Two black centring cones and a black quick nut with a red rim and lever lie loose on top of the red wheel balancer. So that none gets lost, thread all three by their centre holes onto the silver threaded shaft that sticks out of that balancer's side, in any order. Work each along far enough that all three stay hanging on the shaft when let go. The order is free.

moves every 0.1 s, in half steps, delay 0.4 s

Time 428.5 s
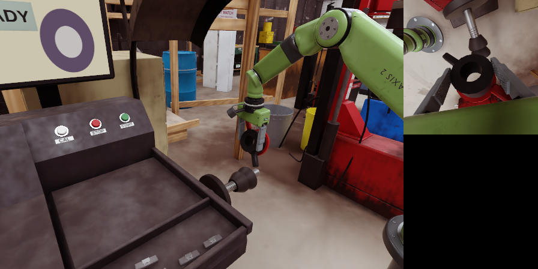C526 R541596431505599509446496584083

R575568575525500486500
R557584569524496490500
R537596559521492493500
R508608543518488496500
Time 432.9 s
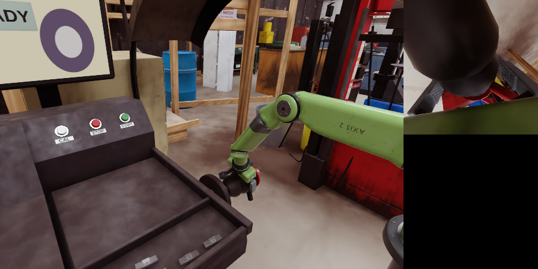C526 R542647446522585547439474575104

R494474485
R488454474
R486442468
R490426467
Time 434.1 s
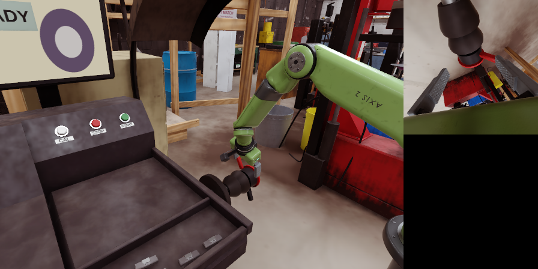C526 R541620437522585548439474575104

hold
R500500500
hold
hold
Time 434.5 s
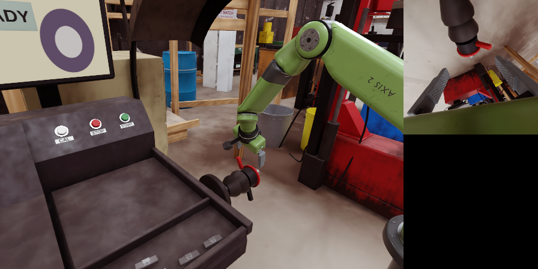C526 R542610435522585547439474575104

hold
hold
hold
hold
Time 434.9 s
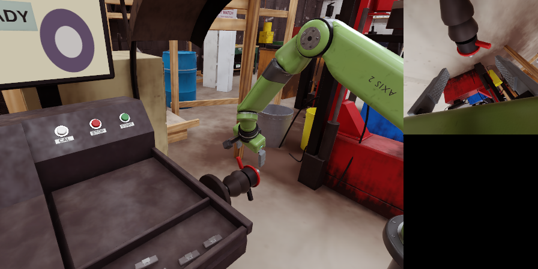C526 R542609435522585547439474575104

hold
hold
hold
hold
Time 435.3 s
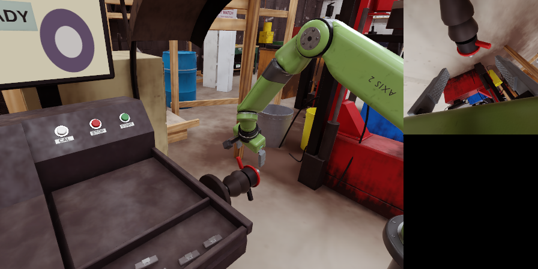C526 R542609435522585547439474575104

done
